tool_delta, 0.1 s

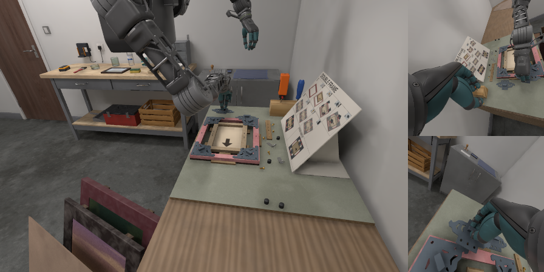R 84 470 1073, 0 100 0, 38 0 92, 7, tips 15 34 124, 23 56 125, 7 56 125, -10 42 56. L 231 195 1238, 1 100 0, -40 0 92, 25, tips 15 -27 124, 23 -66 126, 6 -67 126, -10 -40 66. Base. Camera 1392, -2 52 86, 100 5 0

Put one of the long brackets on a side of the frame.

R478480491500500519493t501515495i499492497m499493497r500501499 L500500500500500500501t500500501i500499500m500500500r500500500 B500500500
